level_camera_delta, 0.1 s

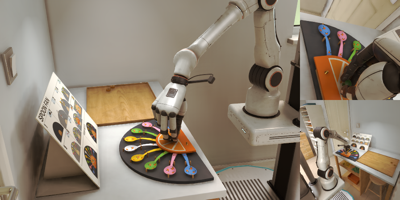R 77 577 1007, -1 100 1, -53 0 -85, 5, tips 21 52 176, 34 78 178, 9 79 178, -14 61 79, -31 60 72. Base. Camera 627, -1 39 92, 100 2 0

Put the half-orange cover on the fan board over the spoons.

R500500500500500500504t500497500i500502500m500503500r500500500l501500500 B500500500
